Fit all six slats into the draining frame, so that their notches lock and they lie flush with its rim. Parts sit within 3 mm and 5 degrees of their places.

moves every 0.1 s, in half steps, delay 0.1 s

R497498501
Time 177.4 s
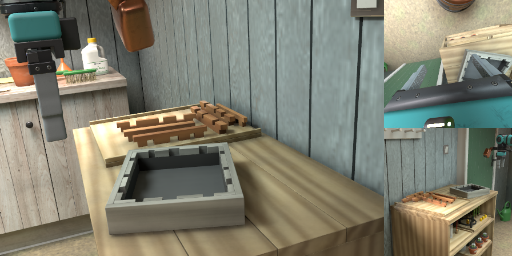C518 R455533361500600500463500593110

E490509
E464529
E432555
E406576
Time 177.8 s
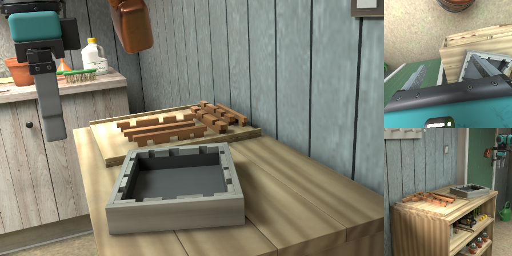C518 R455533361500600500463500593110

E399582
E415569
E446544
hold
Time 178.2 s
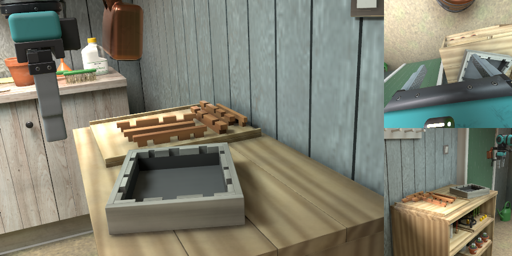C518 R455533361500600500463500593110

hold
hold
hold
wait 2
R499498519501500498496
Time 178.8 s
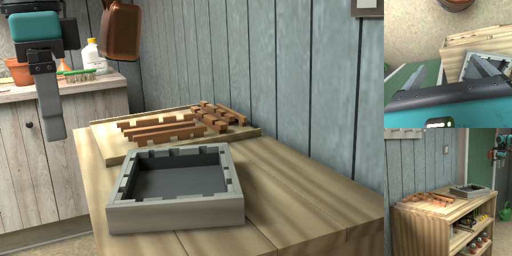C518 R455533361500600500463500593110

R499498540501500498487
R500498575502502494500
R501498601503502493489
R502498626504504491500
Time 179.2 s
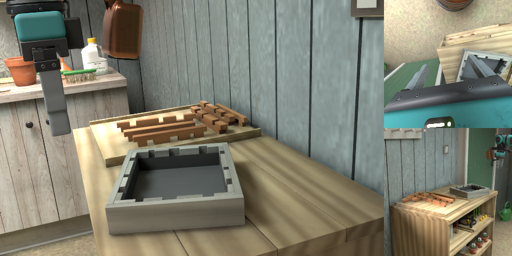C518 R455533368501600501463500593088

R504498639504504489489
R505500648505504487500
R504500649506504485490
R504502651507504486500
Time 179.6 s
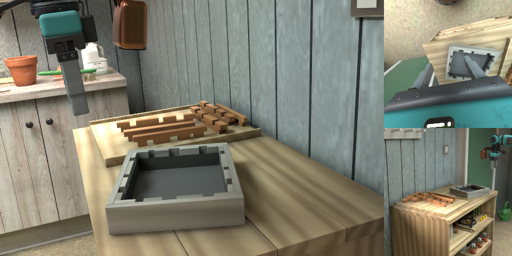C518 R456533390507600502465501594066

R505502651508504484489
R505504653508506484500
R506504653509506482489
R505506652508506482500
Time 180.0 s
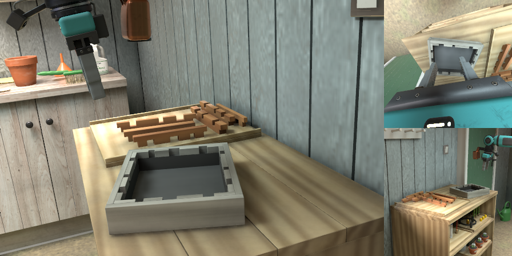C518 R457534414516599504468501595045

R507508652509506480490
R506510651509506480500
R507510651508506480500
R507510650508506480500
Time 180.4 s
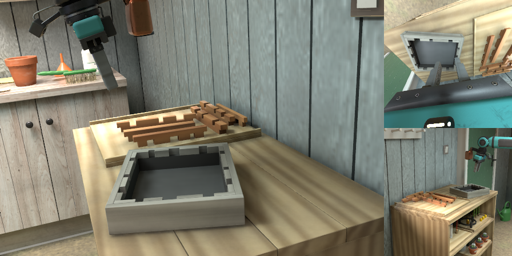C518 R459536438526596507471501596033

R506512650506506479500
R505514649505506481500
R505516649507506481500
R507520647507506481500
